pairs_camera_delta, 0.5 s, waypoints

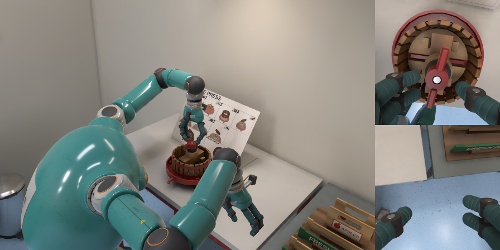R 167 289 939, 28 83 48, 65 20 -73, 59, tips 0 -39 145, 12 37 146, -12 38 146. L 20 53 1319, -4 87 50, 77 34 -53, 40, tips 0 30 146, 12 -28 147, -12 -27 146. Base. Camera 882, 4 -87 -49

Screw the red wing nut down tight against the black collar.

R: position x=+0 y=+0 z=+0 grip=+1 thumb thumb_x=+0 thumb_y=+0 thumb_z=+0 index index_x=+0 index_y=+0 index_z=+0 middle middle_x=+0 middle_y=+1 middle_z=+0 | L: position x=+1 y=-1 z=+2 rotation rx=+2.4 ry=-57.4 rz=-32.8 grip=+1 thumb thumb_x=+0 thumb_y=+1 thumb_z=+0 index index_x=+0 index_y=-1 index_z=+0 middle middle_x=+0 middle_y=-1 middle_z=+0 | base forward=+0 left=+0 turn_left=+0.0
